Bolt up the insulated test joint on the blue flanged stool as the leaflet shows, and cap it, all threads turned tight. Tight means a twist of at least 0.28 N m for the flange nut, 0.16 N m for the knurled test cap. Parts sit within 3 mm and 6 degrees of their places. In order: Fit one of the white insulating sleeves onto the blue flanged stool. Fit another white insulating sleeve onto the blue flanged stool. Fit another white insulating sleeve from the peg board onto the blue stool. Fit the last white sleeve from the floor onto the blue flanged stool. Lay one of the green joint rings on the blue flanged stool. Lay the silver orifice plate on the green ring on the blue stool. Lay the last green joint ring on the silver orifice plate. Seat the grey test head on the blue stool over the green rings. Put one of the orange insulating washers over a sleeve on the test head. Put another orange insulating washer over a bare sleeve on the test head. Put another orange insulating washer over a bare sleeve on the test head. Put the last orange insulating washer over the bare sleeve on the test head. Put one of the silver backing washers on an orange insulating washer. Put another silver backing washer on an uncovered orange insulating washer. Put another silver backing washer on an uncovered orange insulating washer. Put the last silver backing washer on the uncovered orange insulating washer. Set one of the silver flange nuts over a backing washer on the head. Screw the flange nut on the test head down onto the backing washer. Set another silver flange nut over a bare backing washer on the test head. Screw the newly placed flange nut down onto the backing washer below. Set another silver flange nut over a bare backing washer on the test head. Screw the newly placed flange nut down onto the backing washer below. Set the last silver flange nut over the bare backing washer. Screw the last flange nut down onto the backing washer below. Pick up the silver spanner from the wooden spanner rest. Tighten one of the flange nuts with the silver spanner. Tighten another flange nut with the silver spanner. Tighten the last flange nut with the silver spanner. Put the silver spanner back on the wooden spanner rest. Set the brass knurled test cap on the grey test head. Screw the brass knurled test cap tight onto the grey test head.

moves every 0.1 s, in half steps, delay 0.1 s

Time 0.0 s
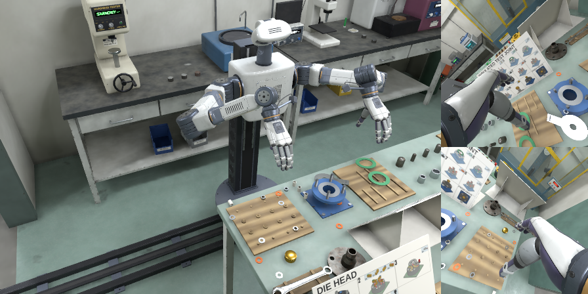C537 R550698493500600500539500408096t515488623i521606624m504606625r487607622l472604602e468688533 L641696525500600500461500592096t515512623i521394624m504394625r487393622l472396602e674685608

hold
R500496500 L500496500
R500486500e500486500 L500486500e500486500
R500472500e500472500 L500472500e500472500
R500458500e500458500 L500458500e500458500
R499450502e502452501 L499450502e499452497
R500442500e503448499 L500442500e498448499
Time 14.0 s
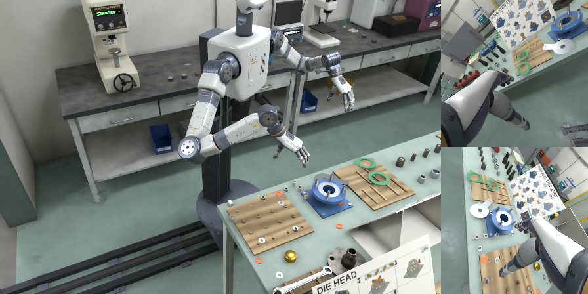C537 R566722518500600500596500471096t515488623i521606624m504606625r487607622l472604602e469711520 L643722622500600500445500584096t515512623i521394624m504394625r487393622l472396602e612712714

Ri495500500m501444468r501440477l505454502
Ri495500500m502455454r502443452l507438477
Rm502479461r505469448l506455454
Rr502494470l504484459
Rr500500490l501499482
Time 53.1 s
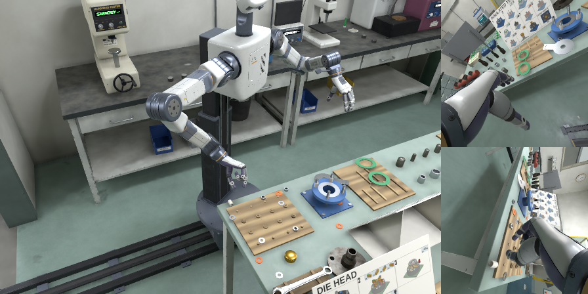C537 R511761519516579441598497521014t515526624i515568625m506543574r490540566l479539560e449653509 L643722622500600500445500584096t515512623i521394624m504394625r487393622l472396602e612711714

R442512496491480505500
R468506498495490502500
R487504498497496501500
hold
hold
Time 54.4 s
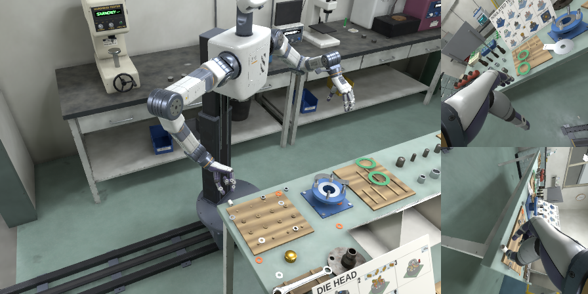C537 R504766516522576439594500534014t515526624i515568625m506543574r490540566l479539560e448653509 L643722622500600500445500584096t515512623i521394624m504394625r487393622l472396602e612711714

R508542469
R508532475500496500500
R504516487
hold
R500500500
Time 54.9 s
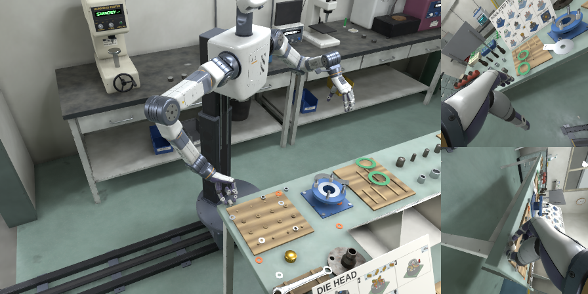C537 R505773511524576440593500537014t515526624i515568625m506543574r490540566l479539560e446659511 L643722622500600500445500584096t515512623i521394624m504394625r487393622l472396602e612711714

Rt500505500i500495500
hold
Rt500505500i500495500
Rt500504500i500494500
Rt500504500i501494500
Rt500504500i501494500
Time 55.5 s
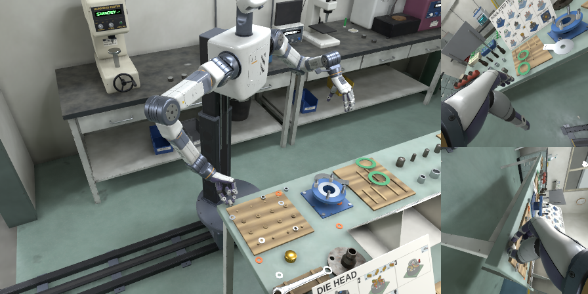C537 R505773511524576440593500537004t515533625i515561626m506543574r490540566l479539560e446659511 L643722622500600500445500584096t515512623i521394624m504394625r487393622l472396602e612711714

Rt500502499i501496499
Rt501506498i501492497m500500499r500501499l500501499
Rt501511496i502489495m500500497r500500497l501500497 L500500500
Rt501512496r500500497l501500497
Rt501508498i501494498m500500497r500500497l501501497
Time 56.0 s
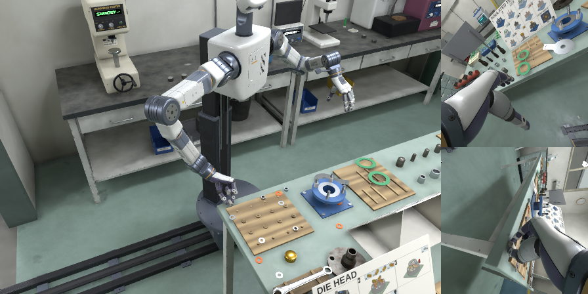C537 R505773511524576440593500537003t515533624i516558625m506543572r490540564l479539558e446659511 L643722622500600500445500584096t515512623i521394624m504394625r487393622l472396602e612711714

Rt501505499i500496499m500500497r500500497l501500497
Rm500500497r500500497l500500498
Rt501505499m500500497r500501498l500501498
Rm500501498
hold
R497492505
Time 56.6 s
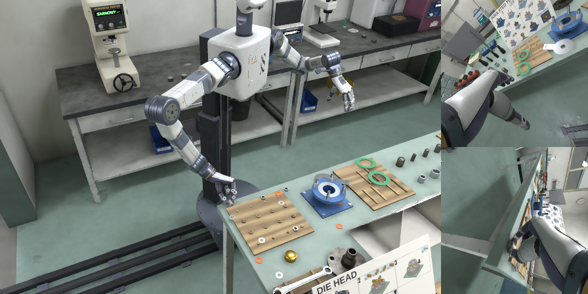C537 R505773511524576440593500537004t515533624i516559625m506544567r490541560l479540554e446659511 L643722622500600500445500584096t515512623i521394624m504394625r487393622l472396602e612711714

R494476517
R504464524504502500500
R526460524514508498500
R555464511524514496500
R580468499532518493500
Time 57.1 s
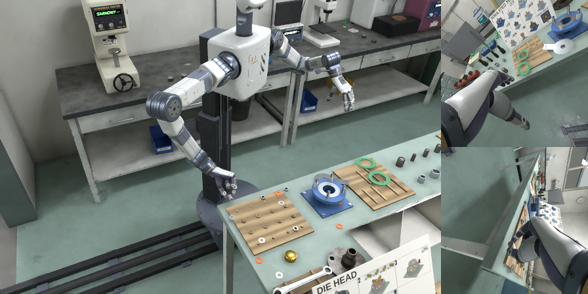C537 R508767515522580444594497534004t516533624i516559625m506544567r490541559l479541554e449652509 L643722622500600500445500584096t515512623i521394624m504394625r487393622l472396602e612711714

R593476491537518493500
R596478489538518494500
R595480488537520493500
R592480489536520495500t500507498i501494498m500500499r500501499
R586480488534518494500t500509497i501492498m500500498l500500499
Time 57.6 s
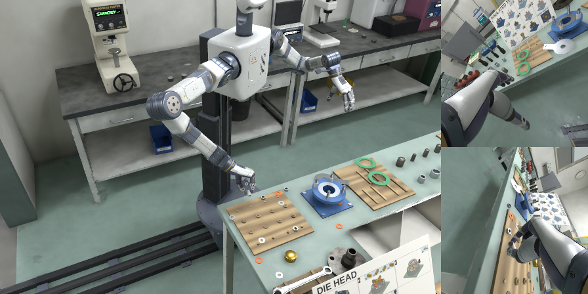C537 R528762513520591464597486517004t516533624i516559625m506544567r490541559l479541554e448655510 L643722622500600500445500584096t515512623i521394624m504394625r487393622l472396602e612711714

R579480489529516494500t501510497i502491497m500500497r500501498l500501498
R569484491528516493500t501510497i502490497
R568486493527514495500t501506498i501493498r499501498
R572486493529514494500t500504499i500496499r499500500
R578486491529516494500m500500501r500500501l500499501
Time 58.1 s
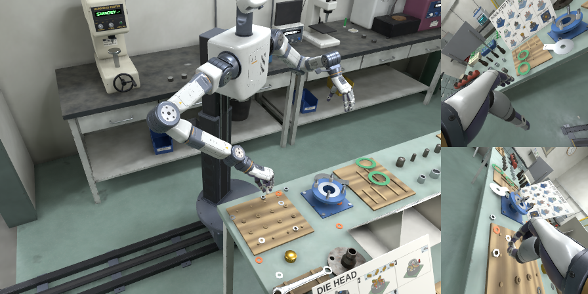C537 R546758512521597486598479499003t515534624i516559625m507545564r490542557l478542552e446669512 L643722622500600500445500584096t515512623i521394624m504394625r487393622l472396602e612711714

R583484489531518495500m500500502
R589482490534520494500r500500501l500499502
R594480490537520493500
R592482489538520494500
R593480487538520494500
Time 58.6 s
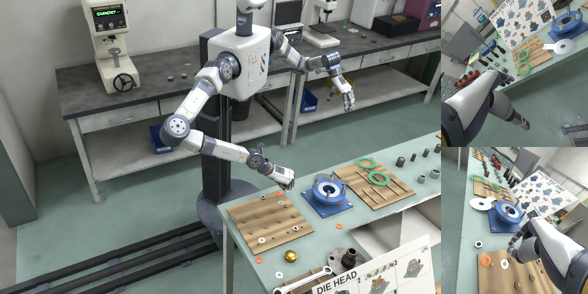C537 R570753510526596512594477476004t515533624i516560626m507544566r490542559l478540554e459684508 L643722622500600500445500584096t515512623i521394624m504394625r487393622l472396602e612711714

R593482487537520493500
R594482490537520493500
R595482488537520493500
R592482489537520493500e572536497
R592484489537522493500e573534500
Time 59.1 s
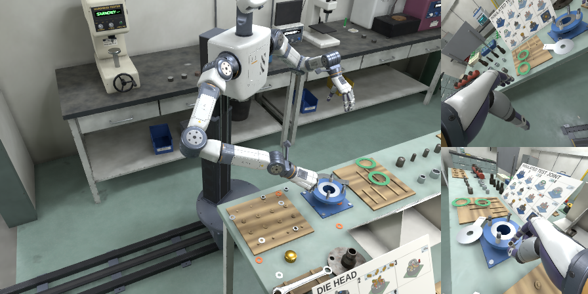C537 R593748508535587536588484455004t515533624i516560626m507544566r490542559l478540554e476694506 L643722622500600500445500584096t515512623i521394624m504394625r487393622l472396602e612711714

R592484489537522493500
R592484489537520493500t501505499i501495499m500500501r500500501l501500500
R587484491534518494500
R577488493529518494500
R557490492522514495500t501506498i501494498
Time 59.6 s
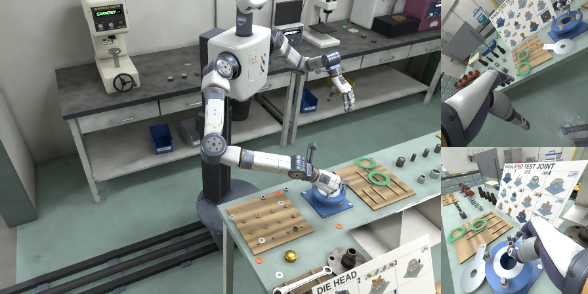C537 R615744506546570554578496438004t516533624i516560626m507544567r490542559l479540554e494702508 L643722622500600500445500584096t515512623i521394624m504394625r487393622l472396602e612712714

R538494496514510498500t500505498i500495498
R517498497
R505500498503502499500
Rt501505499
R500500500
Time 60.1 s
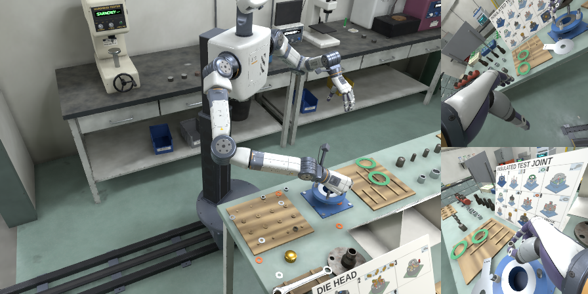C537 R622743505551564557575500433004t515533624i516559625m507544567r490542559l479540554e499703509 L643722622500600500445500584096t515512623i521394624m504394625r487393622l472396602e612712714

hold
hold
hold
R499504502498500499500
R499508502
R499512502
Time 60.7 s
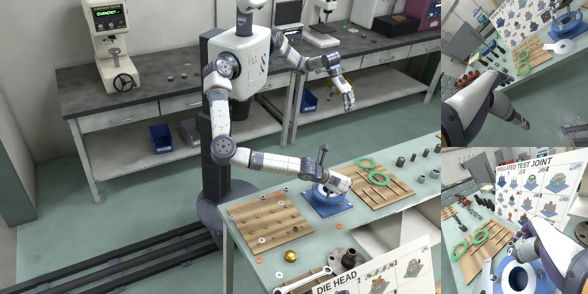C537 R622743505551564557575500433004t516533624i516559625m507544567r490542559l479540554e499703509 L643722622500600500445500584096t515512623i521394624m504394625r487393622l472396602e612712714

R499512502
R499518502
R498526499
R498536499
R498542499
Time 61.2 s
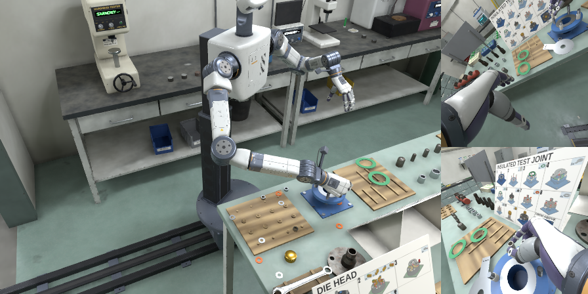C537 R622748505551565557575500433004t516533624i516559625m507544567r490542559l479540554e499706511 L643722622500600500445500584096t515512623i521394624m504394625r487393622l472396602e612712714

R502542501
R500536500
R500522500497500501500
R500508500
hold
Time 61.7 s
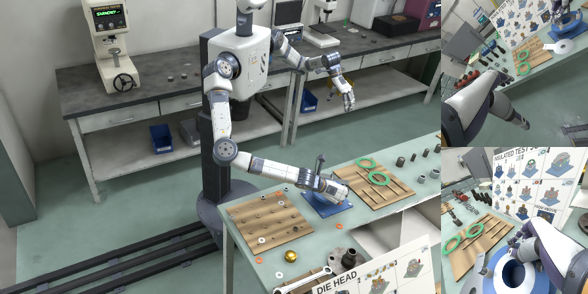C537 R622756505551565556575499433004t516533624i516559625m507544567r490542559l479540554e501709513 L643722622500600500445500584096t515512623i521394624m504394625r487393622l472396602e612712714

hold
Rt499502499i500498499 L506500483502494501500
Rt499500500i500499500 L513500468502490501500
Rt500498500i500502500 L516498457500486500500
R501494498t501496500i500504500 L515500459500488500500
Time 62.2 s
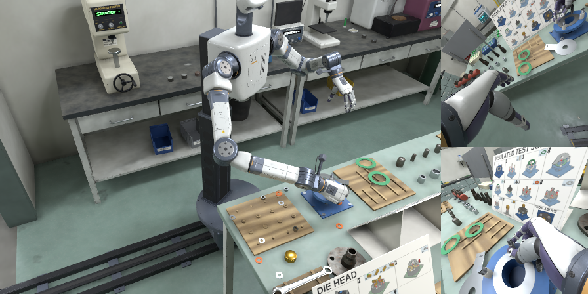C537 R622755505551565556575499433005t516532624i516560625m507545567r490542559l479540554e501709513 L645722618500600500442500581096t515512623i521394624m504394625r487393622l472396602e615713707

R500468500t500494500i499507500m500500502r500499502l500500501 L509500473500492500500
R499438502r500500502l500499503e487468476
R492422507496500505500m500501503r500500502l501498503
R484424515489500510500i500501500m500500502r500500502l501499503
R474442525480500519500m500500502r500500502
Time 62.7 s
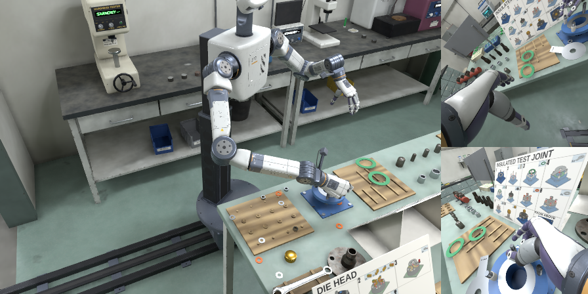C537 R621744506550567555574499433015t516526624i515567625m507545569r490542562l479539557e497702508 L646722614500600500438500578096t515512623i521394624m504394625r487393622l472396602e616715703

R466464535474500525500t499500500m499500502r500500502l500500502
R460478536471502528500m499500502r500500502
R460480536468502529500m500500502
R459480538468502529500r500499501
R461480539468502529500m500500502r500499501
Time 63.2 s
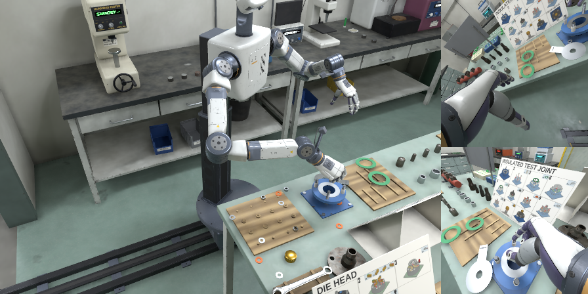C537 R612737514534587536574500432015t515526624i515567625m506544572r490541565l479539559e494697505 L646722614500600500438500578096t515512623i521394624m504394625r487393622l472396602e616715703

R461484539470500530500
R461484539469500532500m500499501
R461484539469500532500m500499501
R461482539467500531500
R463484540469500532500
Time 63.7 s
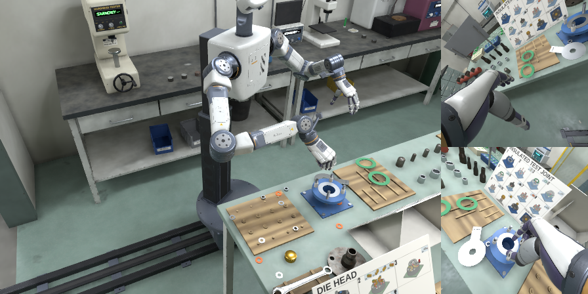C537 R601733522511599511572500431014t515526624i515567625m506543574r490541566l479539559e501694504 L646722614500600500438500578096t515512623i521394624m504394625r487393622l472396602e616715703

R460484541469500532500
R462486542469500532500e562486505
R462488542469500532500e565490509
R464488538470502530500e565492513
R467490535474500527500e559496515
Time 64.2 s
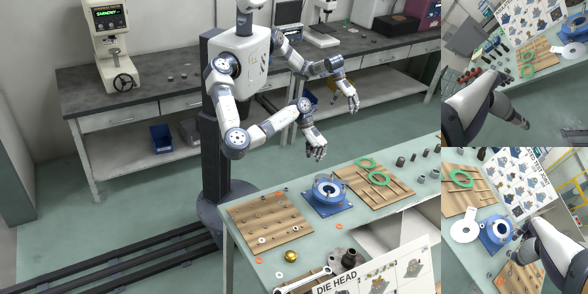C537 R591729530486598485571499430014t515526624i515567625m506543574r490541566l479539559e514692506 L646722614500600500438500578096t515512623i521394624m504394625r487393622l472396602e616714703

R476492526481500522500e549482508
R482496518488500516500e538472500 L500500500
Re521478499
R496500503
hold
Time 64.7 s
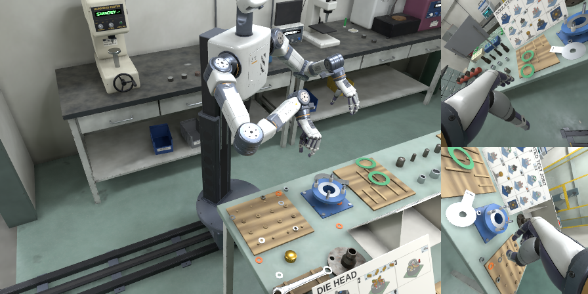C537 R586727535474593473571499429014t515526624i515567625m506543574r490541566l479539559e522688506 L646722614500600500438500578096t515512623i521394624m504394625r487393622l472396602e616714703

hold
B498497500
B492487500
B485473500
R493498497500500500500 B478460500
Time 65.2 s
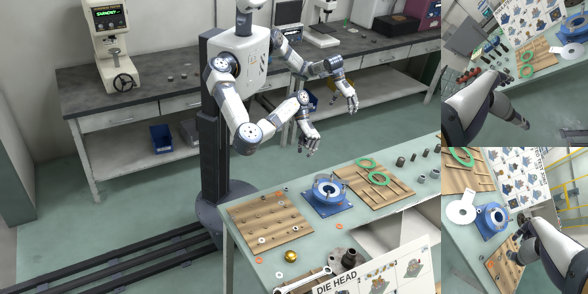C537 R582727533473593473571500430014t515526624i515567625m506543574r490541566l479539559e517688504 L643723612499600500438500578096t515512623i521394624m504394625r487393622l472396602e611714701

B472452500
B470450500
B472452501
B476458501
B483470500
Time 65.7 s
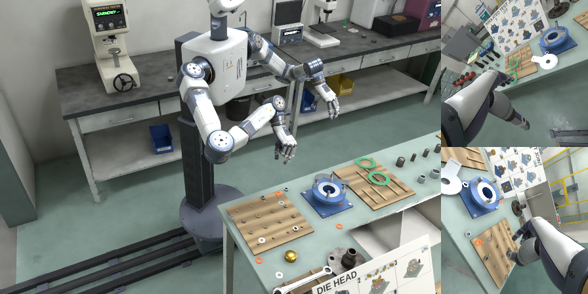C537 R554727521474593473571500430014t515526624i515567625m506543574r490541566l479539559e491688493 L615722601500600500438500578096t515512623i521394624m504394625r487393622l472396602e585714690

B491484500
R505502503 B498496502
B500501508
B500501516
B500500525
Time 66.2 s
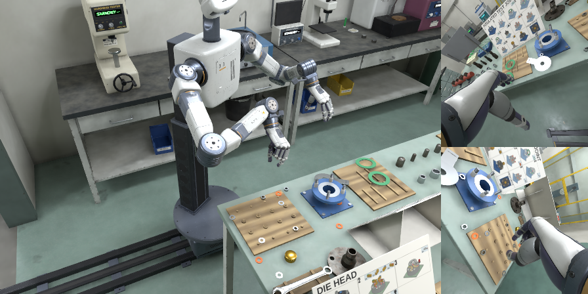C537 R553727522474593473573500431014t515526624i515567625m506543574r490541566l479539559e490689492 L612722602500600500436500577096t515512623i521394624m504394625r487393622l472396602e579714690

B500500533
B500500541
B500499548
B500499556
B500500562
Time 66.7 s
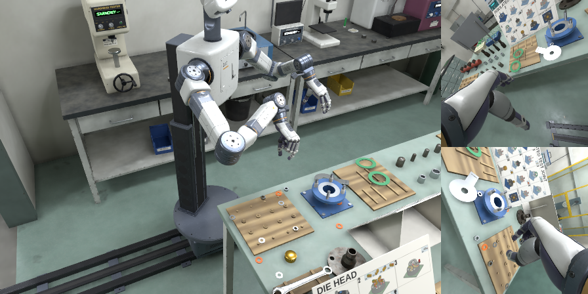C537 R568727534478593469582500443014t515526624i515567625m506543574r490541566l479539559e509688495 L613722622500600500425500566096t515512623i521394624m504394625r487393622l472396602e568714705

B500500568
B500500572
B500500577
B500500581
B500500584
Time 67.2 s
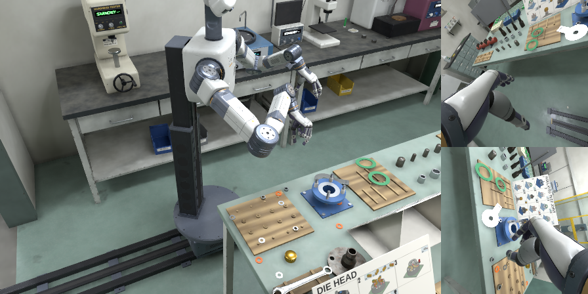C537 R585727556486593465593500464014t515526624i515567625m506543574r490541566l479539559e534688504 L609722653500600500412500547096t515512623i521394624m504394625r487393622l472396602e549714721

B500500586
B500500587
B500500588
B500500588
B500500586
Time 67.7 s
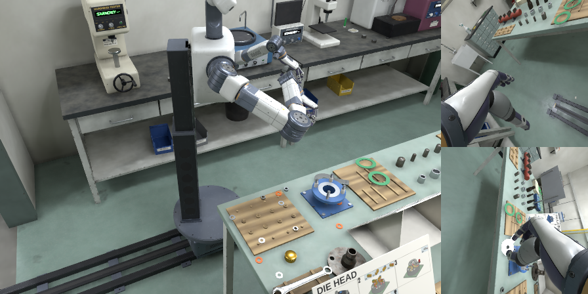C537 R601727596499593462600500497014t515526624i515567625m506543574r490541566l479539559e574688532 L591722695500600500401500515096t515512623i521394624m504394625r487393622l472396602e507714740

B500500584
B500500582
B500500577
B500500573
B500500568
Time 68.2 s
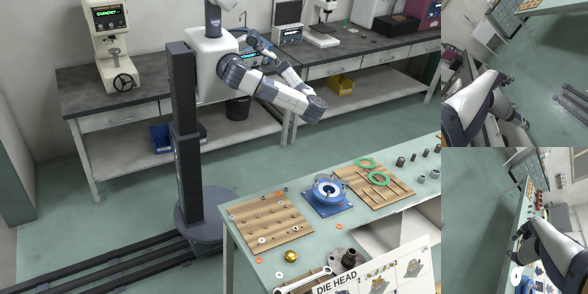C537 R603727629508593463597500523014t515526624i515567625m506543574r490541566l479539559e592688557 L568722722500600500401500488096t515512623i521394624m504394625r487393622l472396602e479714743

B500500563
B500500556
B500500549
B500500543
B500500534
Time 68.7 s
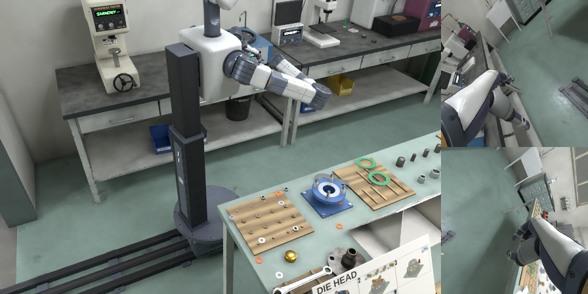C537 R599727654516593466590500543014t515526624i515567625m506543574r490541566l479539559e603688583 L545722738500600500405500468096t515512623i521394624m504394625r487393622l472396602e452714740

B500500526
B500500517
B500500509
hold
hold
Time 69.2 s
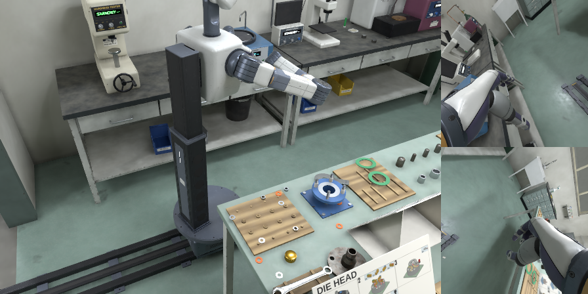C537 R596727662518593467587500549014t515526624i515567625m506543574r490541566l479539559e606688593 L537722742500600500408500462096t515512623i521394624m504394625r487393622l472396602e442714738

hold
R500502500 L500502500
R500506500e500506500 L500506500e500506500
R500514500e500514500 L500514500e500514500
R500522500e500522500 L500522500e500524500
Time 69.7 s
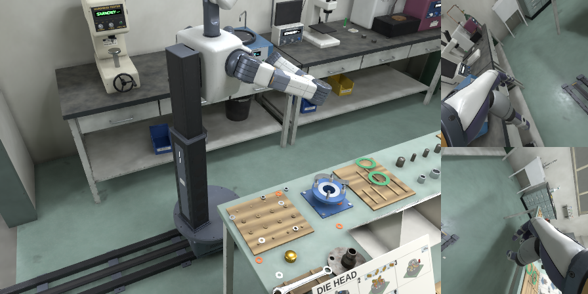C537 R596728662518593467587500549014t515526624i515567625m506543574r490541566l479539559e606690593 L537723742500600500408500462096t515512623i521394624m504394625r487393622l472396602e442715738

R500528500e500528500 L500528500e500530500
R500534500e500536500 L500534500e500536500
R500540500e500542500 L500542500e500540500
R500548500e500546500 L500548500e498544499
R500556500e498550499 L500554500e495548497
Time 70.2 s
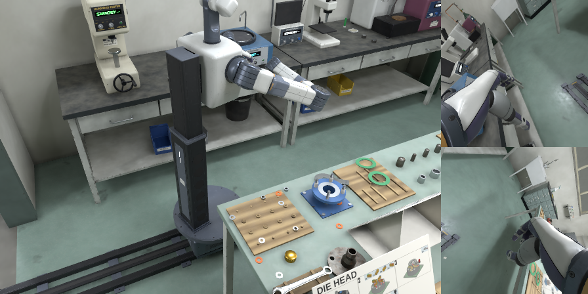C537 R596737662518593467587500549014t515526624i515567625m506543574r490541566l479539559e606699593 L537733742500600500408500462096t515512623i521394624m504394625r487393622l472396602e442724737

R500554500e498550499 L500554500e495548496
R500550500e500546500 L500550500e498546499
R500546500e500546500 L500546500e500546500
R500544500e500546500 L500544500e500546500
R500544500e500546500 L500544500e500546500
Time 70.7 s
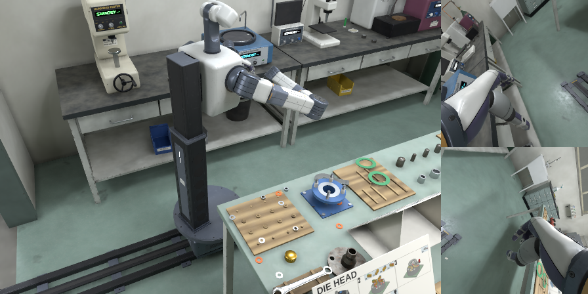C537 R596750662518593467587500549014t515526624i515567625m506543574r490541566l479539559e606710593 L537745742500600500408500462096t515512623i521394624m504394625r487393622l472396602e442736737

R500546500e500546500 L500546500e500546500
R500548500e500546500 L500546500e500546500
R500546500e500546500 L500544500e500546500
R500546500e500546500 L500546500e500546500
R500544500e500546500 L500544500e502546501
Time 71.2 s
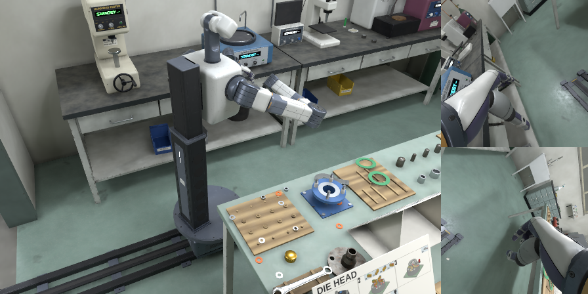C537 R596761662518593467587500549014t515526624i515567625m506543574r490541566l479539559e606722593 L537756742500600500408500462096t515512623i521394624m504394625r487393622l472396602e442747737

R500548500e500546500 L500548500e500546500
R500546500e500544500 L500544500e500546500
R500546500e500546500 L500546500e500546500
R500542500e500546500 L500544500e502546501
R500546500e500546500 L500546500e500546500
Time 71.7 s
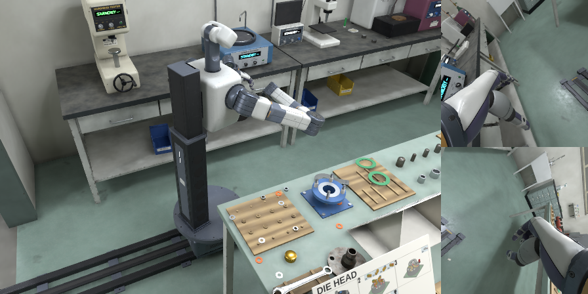C537 R596771662518593467587500549014t515526624i515567625m506543574r490541566l479539559e606731593 L537766742500600500408500462096t515512623i521394624m504394625r487393622l472396602e442756737

R500546500e500546500 L500546500e500546500
R500546500e500546500 L500546500e500546500
R500544500e500544500 L500544500e502544501
R500544500e500544500 L500544500e502544501
R500548500e500546500 L500548500e500546500
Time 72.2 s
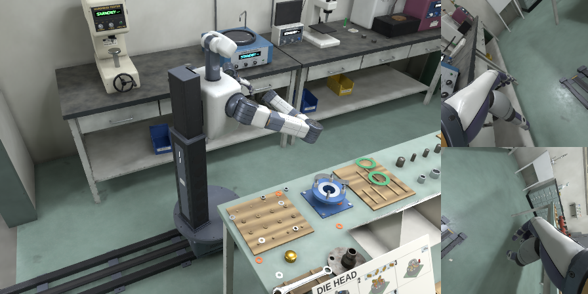C537 R596783662518593467587500549014t515526624i515567625m506543574r490541566l479539559e606744593 L537778742500600500408500462096t515512623i521394624m504394625r487393622l472396602e442770737

R500546500e500546500 L500546500e500546500
R500548500e500548500 L500548500e500546500
R500544500e500546500 L500544500e502546501
R500546500e500546500 L500546500e500546500
R500544500e500544500 L500544500e500546500
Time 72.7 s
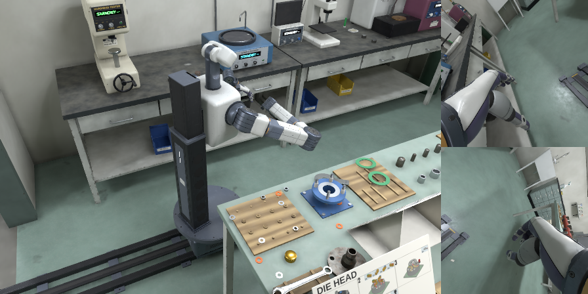C537 R596795662518593467587500549014t515526624i515567625m506543574r490541566l479539559e606755593 L537790742500600500408500462096t515512623i521394624m504394625r487393622l472396602e442781737

R500544500e500544500 L500546500e500544500
R500546500e500546500 L500546500e500544500
R500546500e500546500 L500546500e500544500
R500544500e500546500 L500544500e500546500
R500544500e500546500 L500544500e500546500
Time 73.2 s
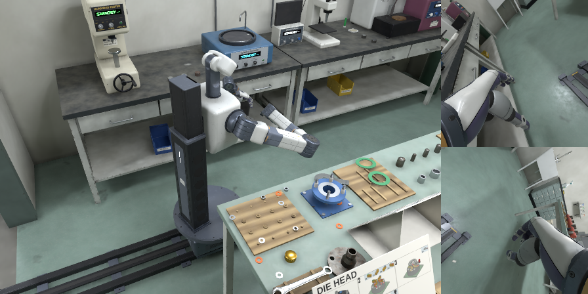C537 R596806662518593467587500549014t515526624i515567625m506543574r490541566l479539559e606766593 L537801742500600500408500462096t515512623i521394624m504394625r487393622l472396602e442792737

R500546500e500546500 L500546500e500546500
R500546500e500544500 L500544500e500546500
R500546500e500544500 L500546500e500546500
R500546500e500546500 L500546500e500546500
R500546500e500546500 L500546500e500546500
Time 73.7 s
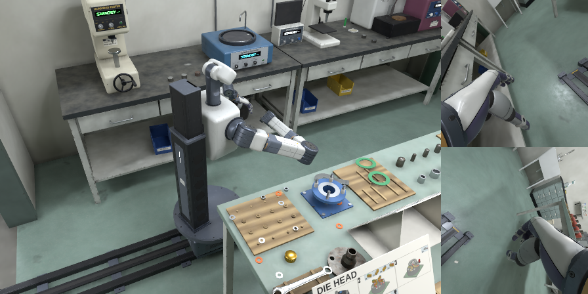C537 R596817662518593467587500549014t515526624i515567625m506543574r490541566l479539559e606778593 L537812742500600500408500462096t515512623i521394624m504394625r487393622l472396602e442803737

R500544500e500546500 L500544500e502544501
R500538500e502542501 L500538500e503542504
R500532500e501538503 L500532500e506540505
R500522500e502528501 L500524500e505530504
R500516500e500518500 L500516500e502520501
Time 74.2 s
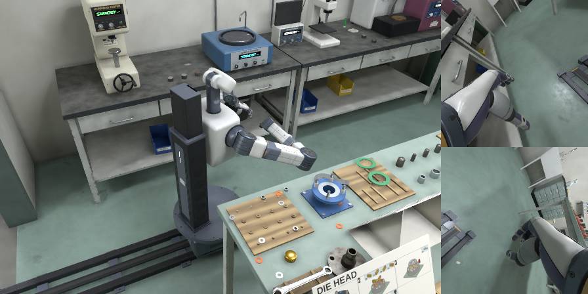C537 R596826662518593467587500549014t515526624i515567625m506543574r490541566l479539559e606787593 L537821742500600500408500462096t515512623i521394624m504394625r487393622l472396602e443813738

hold
L500504500
hold
hold
hold
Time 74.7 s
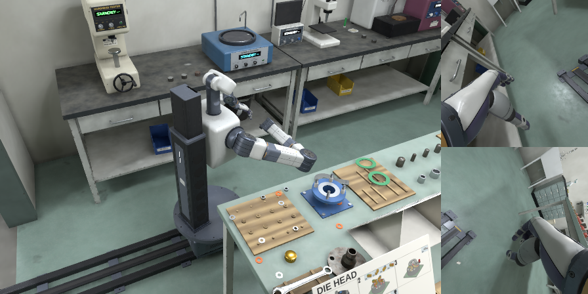C537 R596827662518593467587500549014t515526624i515567625m506543574r490541566l479539559e606788593 L537822742500600500408500462096t515512623i521394624m504394625r487393622l472396602e443814738

R500502500 L500502500
R500508500e500508500 L500506500e500508500
R500516500e500518500 L500516500e500516500
R500528500e500530500 L500528500e500528500
R500538500e500538500 L500538500e500536500
R500550500e500544500 L500550500e496544498
R500556500e498548499 L500556500e495548497
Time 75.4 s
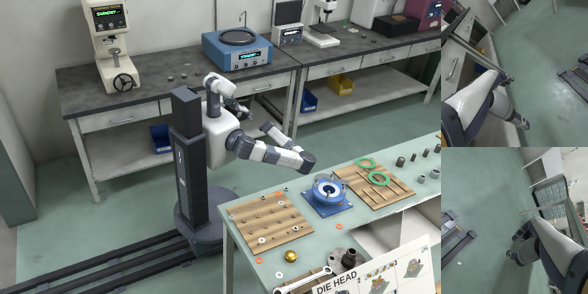C537 R596833662518593467587500549014t515526624i515567625m506543574r490541566l479539559e606796593 L537828742500600500408500462096t515512623i521394624m504394625r487393622l472396602e442821737

R500552500e498548499 L500554500e497548496
R500548500e500548500 L500548500e498546499
R500546500e500546500 L500544500e500546500
R500546500e500546500 L500546500e500546500
R500544500e500546500 L500544500e502546501
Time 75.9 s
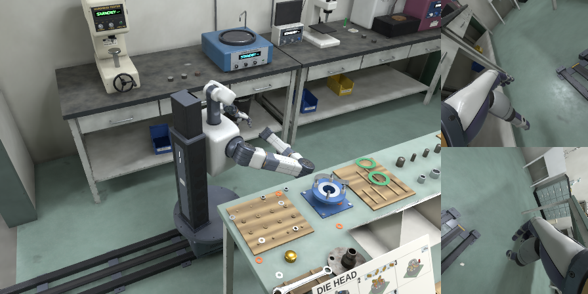C537 R596846662518593467587500549014t515526624i515567625m506543574r490541566l479539559e606807593 L537841742500600500408500462096t515512623i521394624m504394625r487393622l472396602e442833737

R500544500e500546500 L500544500e500546500
R500548500e500546500 L500546500e500546500
R500546500e500546500 L500546500e500546500
R500546500e500546500 L500546500e500546500
R500546500e500546500 L500546500e500546500
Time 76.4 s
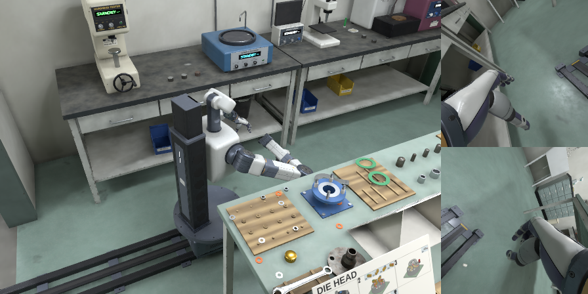C537 R596857662518593467587500549014t515526624i515567625m506543574r490541566l479539559e606818593 L537852742500600500408500462096t515512623i521394624m504394625r487393622l472396602e442844737

R500548500e500546500 L500548500e500546500
R500548500e500546500 L500548500e500546500
R500546500e500546500 L500546500e500546500
R500542500e500544500 L500542500e502544501
R500542500e500546500 L500542500e502546501
